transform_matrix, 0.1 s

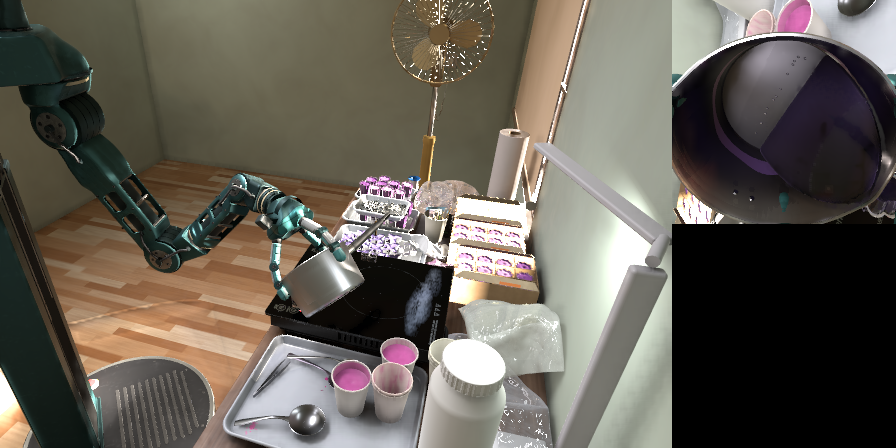R 450 -421 178, 23 -73 -64, -21 61 -77, 139, tips 0 -80 152, 69 40 153, -64 37 154. Camera 145 -1061 687, 41 77 -50, 89 -46 1
matrix: -0.951 -0.209 0.226 0.450 -0.308 0.608 -0.731 -0.421 0.015 -0.766 -0.643 0.178; gripper: 0.139; thumb: 0.000 -0.080 0.152; index: 0.069 0.040 0.153; middle: -0.064 0.037 0.154

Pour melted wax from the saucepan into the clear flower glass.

matrix: -0.951 -0.206 0.229 0.449 -0.308 0.604 -0.735 -0.420 0.013 -0.770 -0.638 0.180; gripper: 0.124; thumb: -0.002 -0.054 0.157; index: 0.037 0.028 0.159; middle: -0.029 0.011 0.156
